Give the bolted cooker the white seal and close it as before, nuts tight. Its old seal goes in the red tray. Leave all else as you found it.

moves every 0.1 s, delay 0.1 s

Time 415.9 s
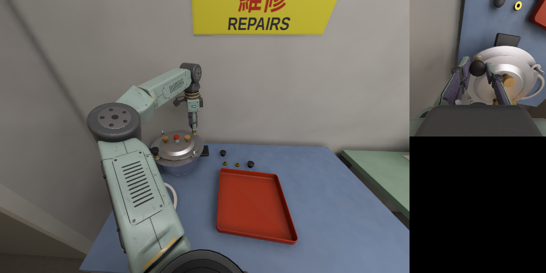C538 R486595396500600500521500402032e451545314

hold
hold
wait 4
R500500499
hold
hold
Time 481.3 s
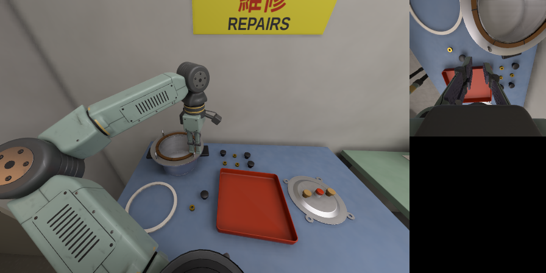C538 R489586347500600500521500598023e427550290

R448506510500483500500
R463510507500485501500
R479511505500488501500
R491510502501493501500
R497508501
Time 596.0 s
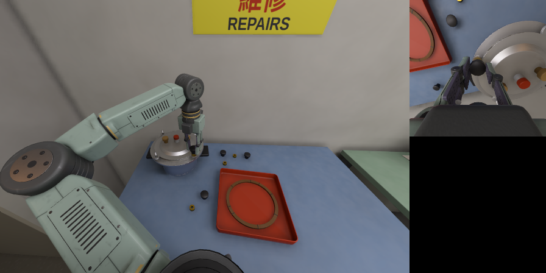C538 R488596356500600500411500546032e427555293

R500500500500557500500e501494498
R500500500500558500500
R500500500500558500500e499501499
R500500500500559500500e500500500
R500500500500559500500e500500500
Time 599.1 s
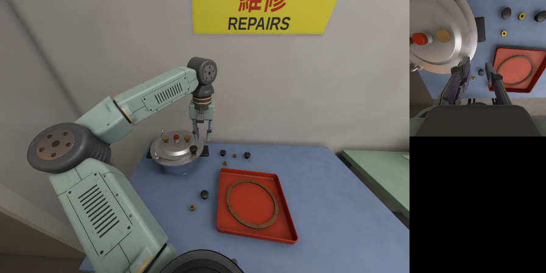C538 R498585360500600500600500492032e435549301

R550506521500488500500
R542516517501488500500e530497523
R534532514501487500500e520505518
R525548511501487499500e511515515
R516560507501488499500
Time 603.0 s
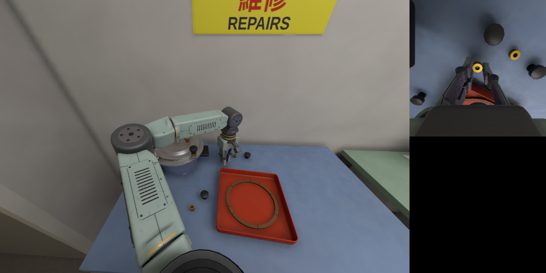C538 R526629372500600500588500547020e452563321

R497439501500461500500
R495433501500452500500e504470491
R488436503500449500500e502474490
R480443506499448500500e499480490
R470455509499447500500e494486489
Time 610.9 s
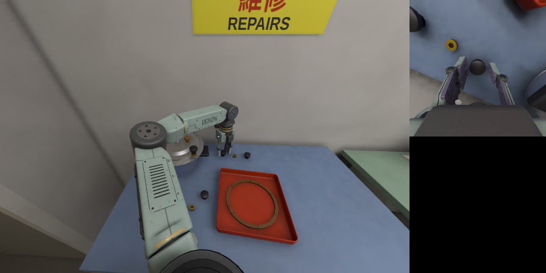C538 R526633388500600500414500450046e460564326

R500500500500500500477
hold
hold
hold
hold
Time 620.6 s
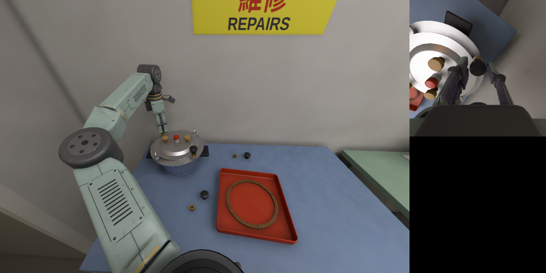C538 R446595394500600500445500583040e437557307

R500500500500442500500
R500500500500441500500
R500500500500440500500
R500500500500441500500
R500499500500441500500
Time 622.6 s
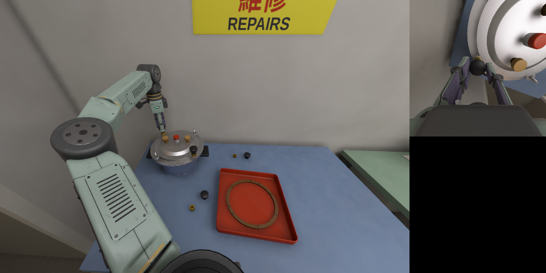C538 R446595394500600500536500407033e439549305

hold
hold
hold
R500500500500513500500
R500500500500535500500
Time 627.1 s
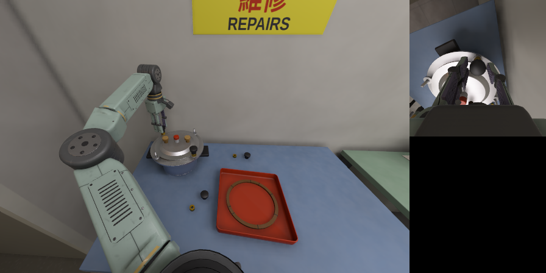C538 R446595394500600500525500597040e437558307

R500500500500442500500
R500500500500441500500
R500500500500442500500
R500500500500441500500
R499500500500441500500
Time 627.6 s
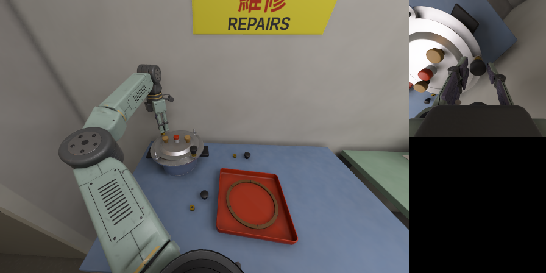C538 R446595394500600500429500571040e437556307

R499500500500441500500
R500500500500442500500
R500500500500441500500
R500500500500442500500
R500499500500442500500
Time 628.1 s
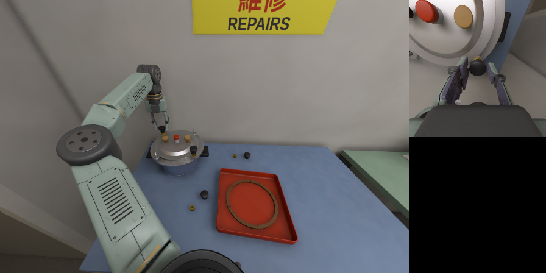C538 R446595394500600500404500474040e438554306

R500500500500441500500
R500500500500442500500
R501500500500443500500
R500499500500441501500
R500500500500441500500
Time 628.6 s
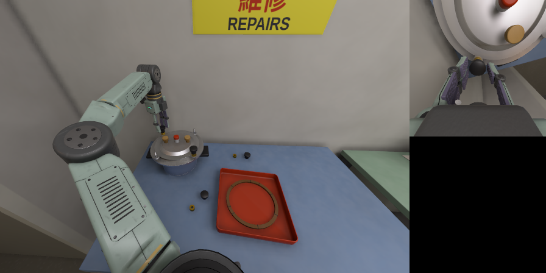C538 R446595394500600500473500404040e438552306

R500500500500453500500
R500500500500476500500
R501500500500493500500
R500500500
R500500500500500500482
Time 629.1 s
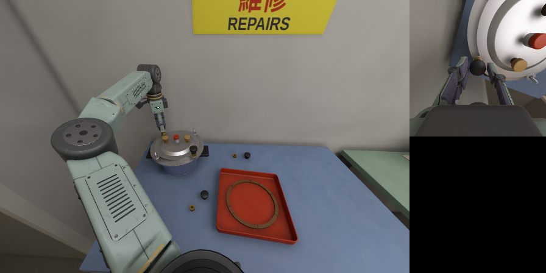C538 R446595394500600500536500407040e439550305

hold
hold
hold
hold
hold
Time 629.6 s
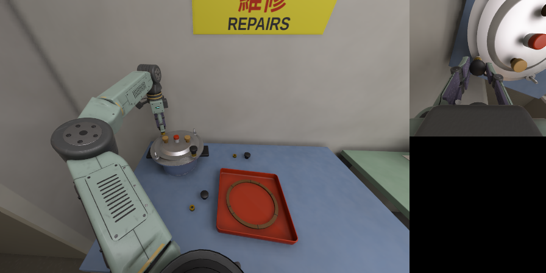C538 R446595394500600500536500407033e439550305

hold
hold
R500500500500513500500
R500500500500535500500
R500500500500551500500
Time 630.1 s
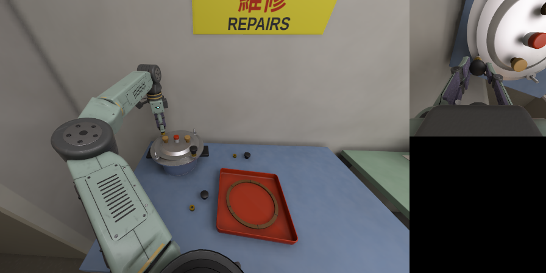C538 R446595394500600500530500405032e439550305

R500500500500557500500
R500500500500559500500
R500500500500560500500
R500500500500558500500
R500500500500558500500
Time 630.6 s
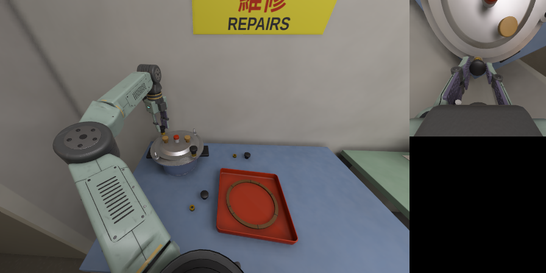C538 R446595394500600500445500416032e438552306

R500500500500558500500
R500500500500558500500
R500500500500559500500
R500500500500559500500
R500500500500558500500
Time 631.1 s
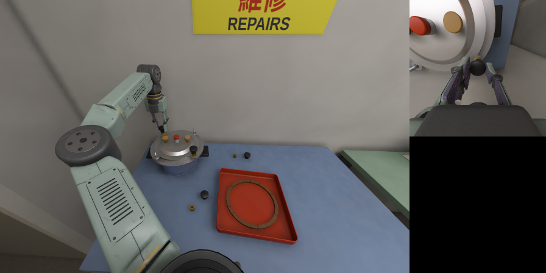C538 R446595394500600500401500515032e437555306

R500501500500558500500
R501501500500559500500
R501501500500559500500
R500501500500558500500
R500501500500559500500
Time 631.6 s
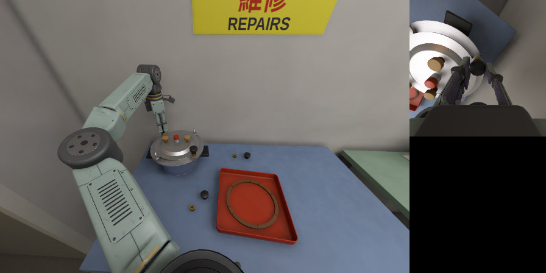C538 R446595394500600500463500593032e437557307

R500501500500558500500
R501501500500559500500
R500501500500558500500
R500501500500558500500
R500501500500559500500
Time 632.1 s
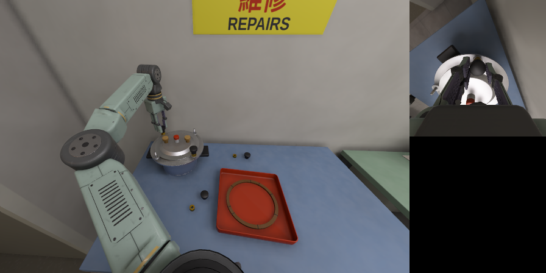C538 R446595394500600500562500579032e437558307

R500501500500559500500
R500501500500546500500
R500501500500524500500
R500501500500507500500
hold
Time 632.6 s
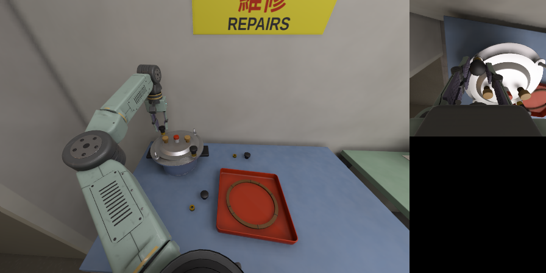C538 R446596394500600500600500507032e437559308

hold
R500501500500499500510
R500501500500499500508
hold
R500499500500500500500
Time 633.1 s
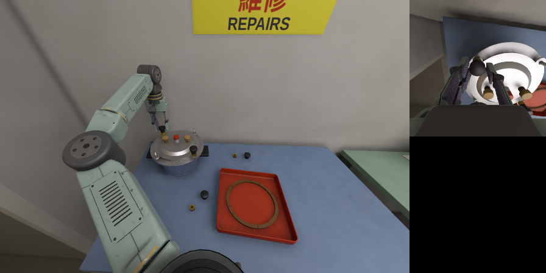C538 R446596394500600500600500507039e437559308

R500499500500488500500
R500500500500467500500
R499500500500451500500
R499500500500446500500
R500500500500446500500
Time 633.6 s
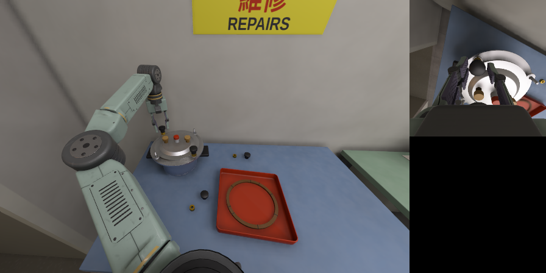C538 R446596394500600500590500545040e437559308

R501500500500445500500
R500500500500445500500
R500500500500444500500e500500500
R500500500500446500500
R500500500500445500500
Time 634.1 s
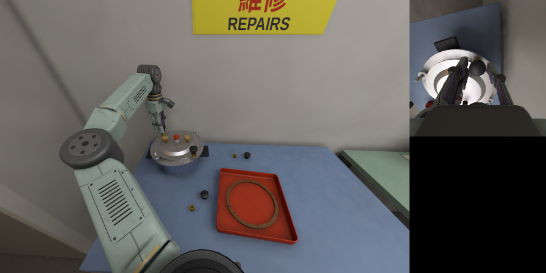C538 R446596394500600500513500599040e437558307

R500500500500445500500
R500500500500445500500
R500499500500445500500
R500499500500444500500
R500500500500445500500
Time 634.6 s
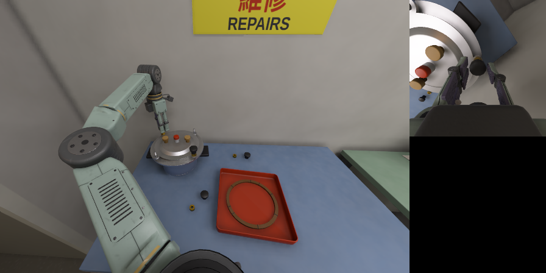C538 R446596394500600500425500566040e437556307

R500501500500446500500
R500500500500446500500
R500500500500445500500
R500499500500446500500
R500500500500445500500
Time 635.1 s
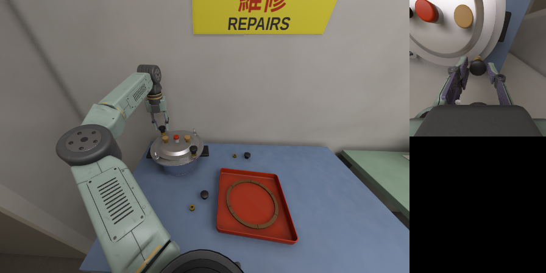C538 R446596394500600500403500474040e438554306

R500500500500445500500
R500500500500445500500
R500500500500446500500
R500500500500446500500
R500500500500444500500
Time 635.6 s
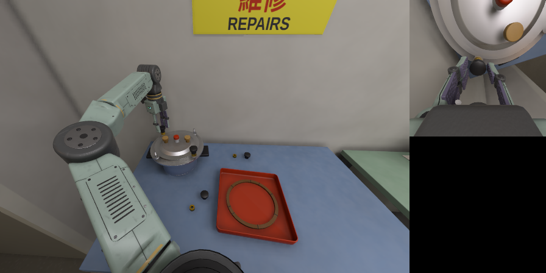C538 R446596394500600500467500406040e438552306

R500500500500444500500
R500500500500456500500e500499500
R500500500500478500500
R500500500500494500500
hold
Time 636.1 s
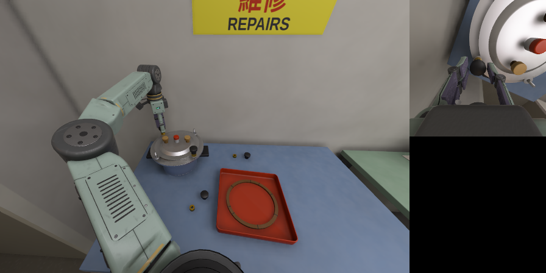C538 R446596394500600500544500410040e438550305

R500499500500500500482
R500500500
hold
hold
hold
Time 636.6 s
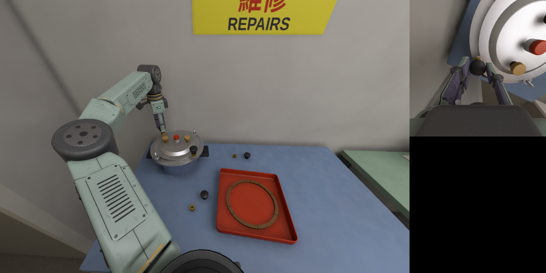C538 R446596394500600500544500410033e438550305

hold
hold
hold
R500500500500513500500
R500500500500535500500
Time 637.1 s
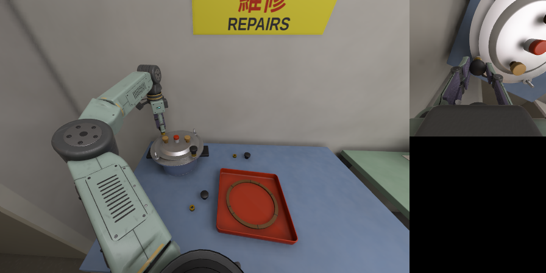C538 R446596394500600500544500410032e438550305

R500500500500552500500
R500500500500556500500
R500500500500558500500
R500500500500559500500
R500500500500558500500
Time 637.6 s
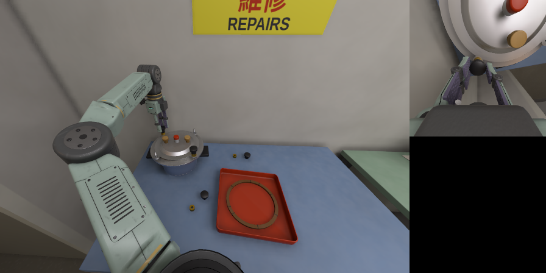C538 R446596394500600500463500407032e438552306

R500500500500559500500
R500501500500559500500
R500501500500558500500
R500501500500558500500
R500501500500558500500
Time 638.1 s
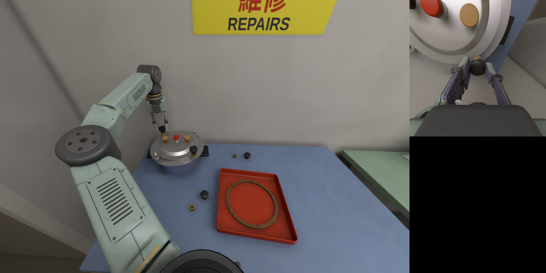C538 R446596394500600500401500484032e437555306

R500501500500558500500
R500501500500558500500
R501501500500558500500
R500501500500558500500
R500501500500558500500
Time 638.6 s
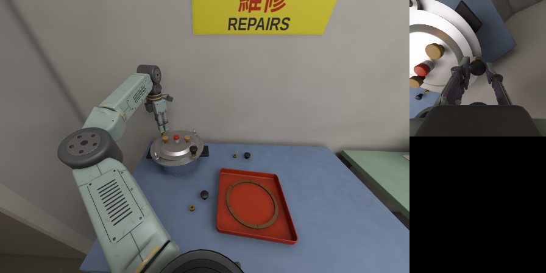C538 R446596394500600500436500577032e437557307

R500501500500558500500
R500501500500558500500
R500501500500559500500
R500501500500558500500
R500501500500559500500
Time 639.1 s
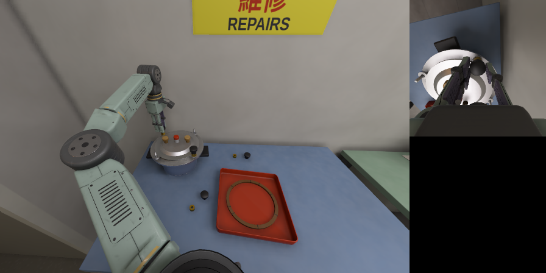C538 R446596394500600500533500594032e437558307

R500501500500550500500
R500501500500536500500
R500501500500521500500
hold
hold
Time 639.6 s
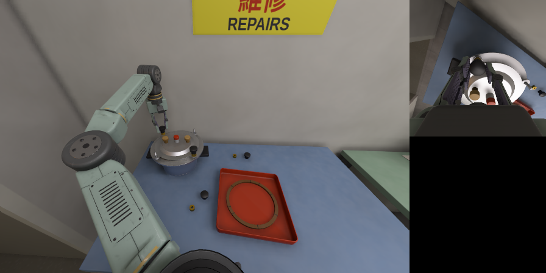C538 R446596394500600500588500547032e437559308

hold
R500501500500502500511
hold
R500500500
hold
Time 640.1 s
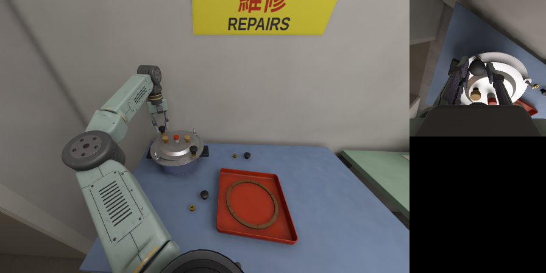C538 R446596394500600500589500545039e437559308

R500494500
R500485500
R505477500500500500489
R513476499
R527481498
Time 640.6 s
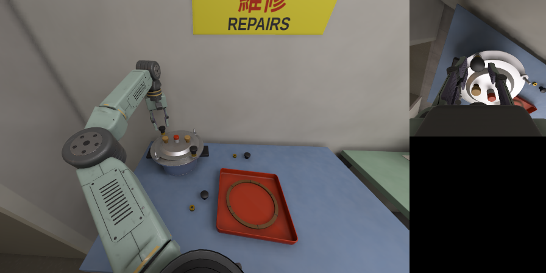C538 R446591394500600500590500544042e438557308

R542488496
R556493495500499500500
R563497494
R565499494
R567500494500499500500
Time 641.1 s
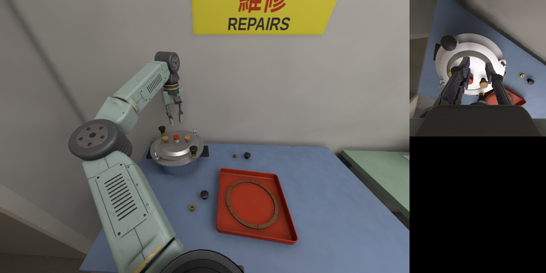C538 R469585392500600500589500545032e443553311

R568500494
R566500494
R566500494499499499500
R566500494
R564501494
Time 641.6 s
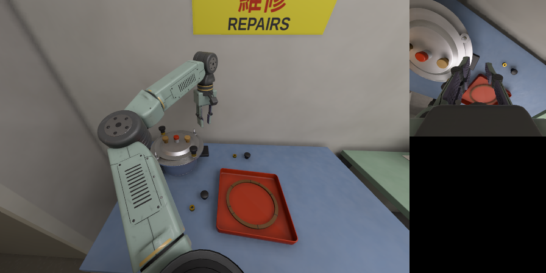C538 R504585389499600500589501546032e454551319

R561501494
R556506495
R546516496500499500500
R535532497
R526548498501499499500
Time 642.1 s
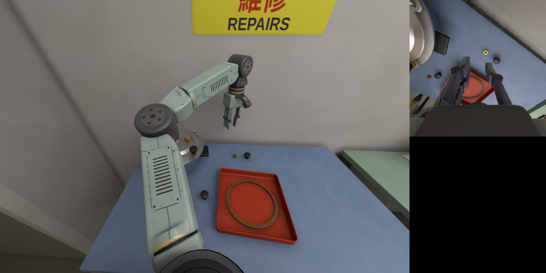C538 R533588386499600499588501547032e471552327

R517559499
R510565499500499499500
R505559500
R502553499
R500540500
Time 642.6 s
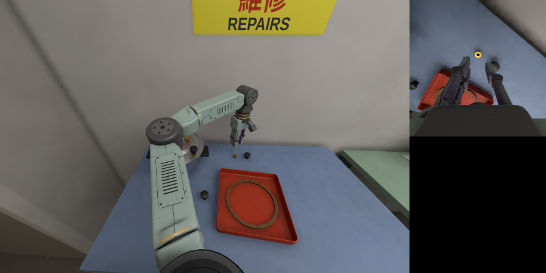C538 R542616386500600500587500549032e471565331

R499527500500499500500
R500515500
R500509500
R500505500
hold
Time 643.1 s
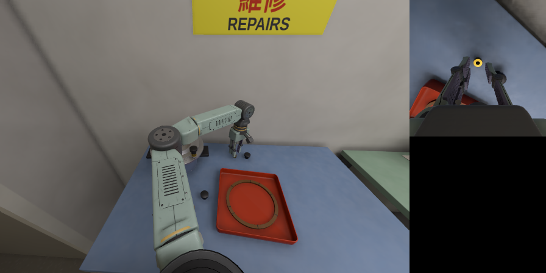C538 R542630385500600500587500549032e470572331

hold
hold
R500507500
R500514500
R500515500
R500509500
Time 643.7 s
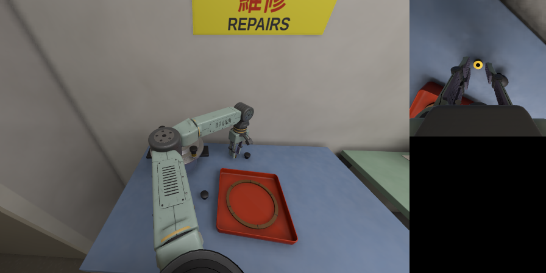C538 R542633385500600500587500549032e470573331

R500504500
hold
hold
R500500500501500500481
hold
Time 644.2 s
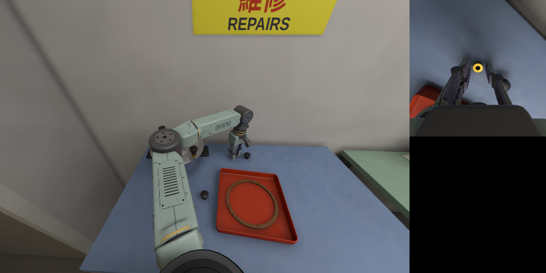C538 R542636386500600500587500549032e470574331

R500500500500500500500
hold
hold
hold
hold
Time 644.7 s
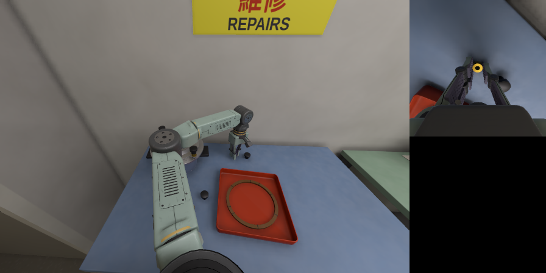C538 R542636386500600500587500549020e470574331

hold
R500490500e500500500
R500479500500499500500e500493499
R500465500500493500500
R499455500500486500500
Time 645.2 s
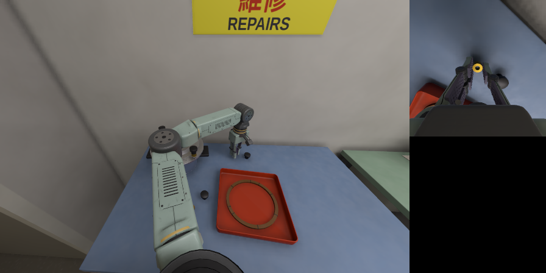C538 R542632385500600500587500550019e469573331

R499444500500478500500
R496440500500472500500
R492438502500468500500
R485441503500467500500
R478452504499468500500
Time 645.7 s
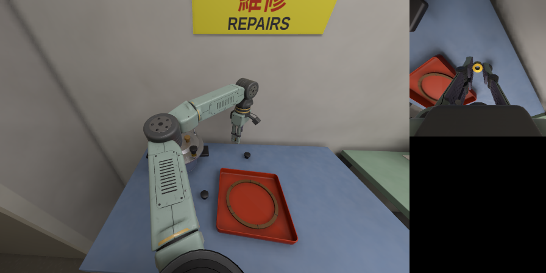C538 R540603386500600501560499580019e471558329

R470464506499467500500
R461480508500467500500
R452491509500468501500
R444498511500467501500
R440500512500467500500
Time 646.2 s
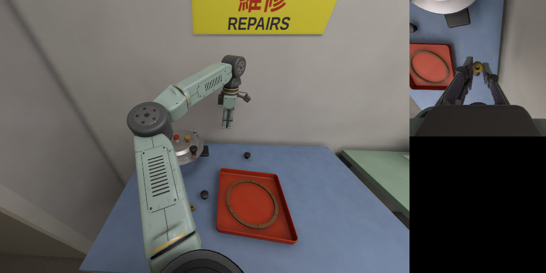C538 R523587389500600500506500600019e465549323

R438501512500467500500
R441501511500468500500
R450504510500468501500
R461508508500469501500
R476510505500473501500
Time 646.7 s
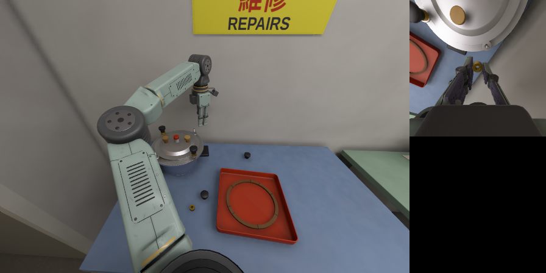C538 R494588395501600500449500586019e453548317

R488510502500480500500
R495508501500489500500
R498506500
R500504500
hold
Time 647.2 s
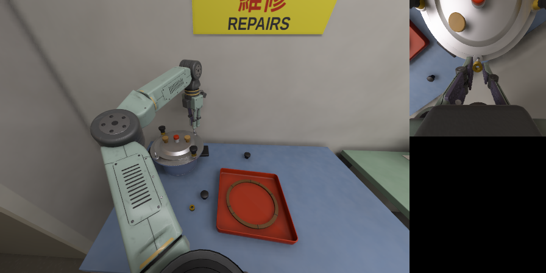C538 R486592396500600500426500567019e450550315

hold
hold
R500506500
R499511500
R499512500
R499508500
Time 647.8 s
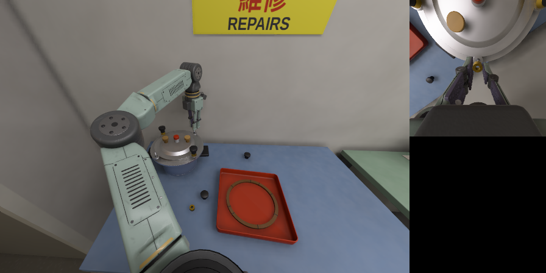C538 R486594396500600500426500567019e450551315

hold
R500501500
hold
hold
R500507500
R500513500
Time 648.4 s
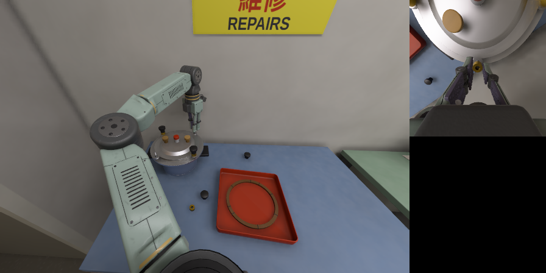C538 R486597396500600500426500567019e449552315

R500514500
R500509500
R500504500501500500500
hold
hold
